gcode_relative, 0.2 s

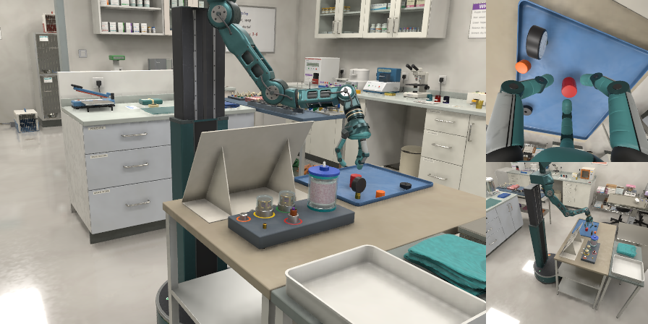R 526 263 107, 0 0 -100, -97 23 0, 51, tips 0 -34 152, 29 17 153, -29 17 152. Base. Camera 1515 -916 508, -79 56 -26, 57 82 1

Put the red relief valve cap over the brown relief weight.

G91 G1 X-12.4 Y26.5 Z-16.0 A-0.1 B0.0 C0.3 S52.2
